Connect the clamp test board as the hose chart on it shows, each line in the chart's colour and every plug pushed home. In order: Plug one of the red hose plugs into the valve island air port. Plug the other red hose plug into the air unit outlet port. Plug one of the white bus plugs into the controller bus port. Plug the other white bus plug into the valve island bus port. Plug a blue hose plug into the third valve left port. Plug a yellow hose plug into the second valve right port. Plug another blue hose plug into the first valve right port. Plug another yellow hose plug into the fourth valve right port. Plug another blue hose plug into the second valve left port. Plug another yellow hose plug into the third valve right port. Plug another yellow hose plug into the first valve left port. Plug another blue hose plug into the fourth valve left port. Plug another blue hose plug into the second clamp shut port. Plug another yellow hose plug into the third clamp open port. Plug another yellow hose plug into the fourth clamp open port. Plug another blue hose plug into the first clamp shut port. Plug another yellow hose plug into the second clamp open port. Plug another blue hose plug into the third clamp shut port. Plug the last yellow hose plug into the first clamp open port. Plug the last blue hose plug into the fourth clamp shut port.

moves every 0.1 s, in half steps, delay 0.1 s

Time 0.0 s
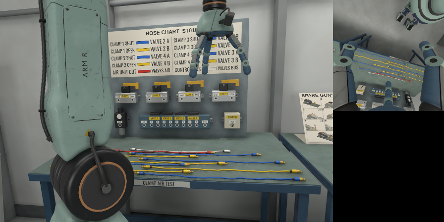C511 R531505405500600499406500535142t500418647i571541647m429541647e463454353

hold
B502501501
B506505502
B512510505
B519515507
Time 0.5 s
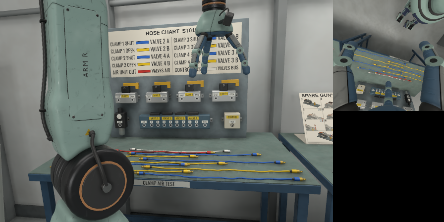C511 R530505407500600499406500535142t500418647i571541647m429541647e462454354

B525520510
B530524512
B534528513
B538531514
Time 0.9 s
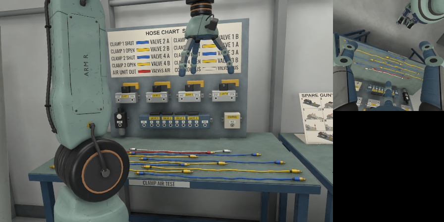C511 R523505423500600499405500532142t500418647i571541647m429541647e458454367

B542533516
B544535518
B545536518
B546538518
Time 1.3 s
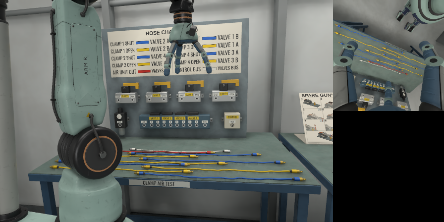C511 R512505449500600499404500527142t500418647i571541647m429541647e450454388

B546538518
B545537518
B544535517
B541533516
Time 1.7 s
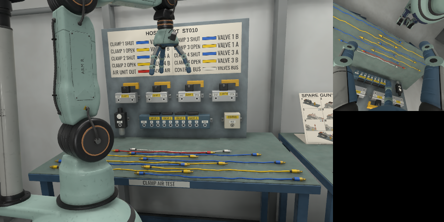C511 R498505476500600499402500522142t500418647i571541647m429541647e440454412

B537530515
B533527513
B528523511
B523518509
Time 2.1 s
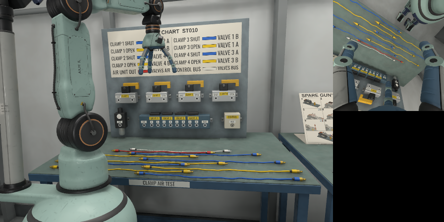C511 R486505497500600499402500517142t500418647i571541647m429541647e430454431

B518514507
B512510505
B506505502
hold
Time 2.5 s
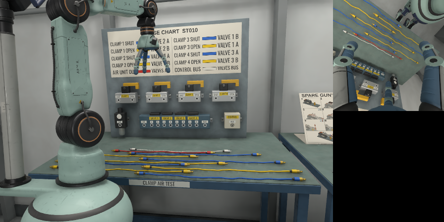C511 R480505506500600499401500515142t500418647i571541647m429541647e425454440

hold
hold
hold
hold
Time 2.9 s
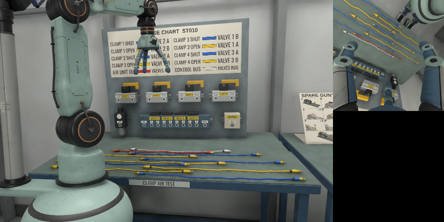C511 R480505506500600499401500516142t500418647i571541647m429541647e425454441

R500506500
R501518498e499518502
R501532498e499538502
R499544497e501550503
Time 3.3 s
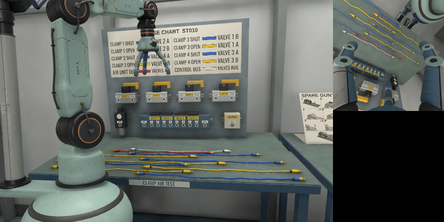C511 R481509506500600499401500516142t500418647i571541647m429541647e424455441

R499546497500500500500e499548502
R499550502e499546502
R501544503e499544502
R500542500e497542501
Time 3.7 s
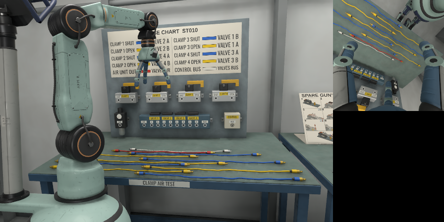C511 R480519506500600499401500516142t500418647i571541647m429541647e424466441

R500540500e497540501
R499536502e499540502
R501538503e499540502
R500542500e497540501
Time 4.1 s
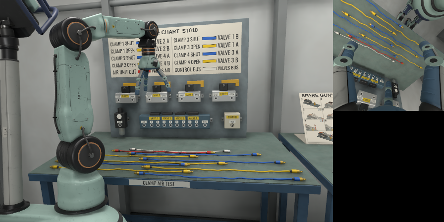C511 R480527506500600499401500516142t500418647i571541647m429541647e424475442

R500542500e497538501
R500538500e497538501
R502536501e496538502
R500528500e496540502
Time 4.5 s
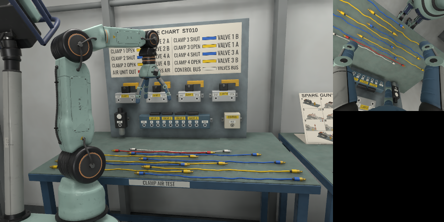C511 R480536506500600499401500516142t500418647i571541647m429541647e424483442

R500514500e497526501
hold
hold
R500502500500500500500
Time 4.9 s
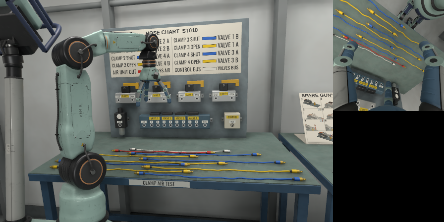C511 R480539506500600499401500516142t500418647i571541647m429541647e423489442

hold
hold
R500502500
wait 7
R499502502t500501500i499500500m501500500
R488512511499502502500t500512500i490494500m510494500
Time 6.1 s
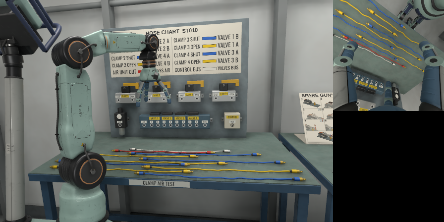C511 R480539506500600499401500516142t500418647i571541647m429541647e423488442

R474526524498508503500
R461540539497516508500t500511499i491495499m509495499
R450550549497526512500t500507499i491495499m509495499
R449552551495530516500t500506500i490495500m510495500
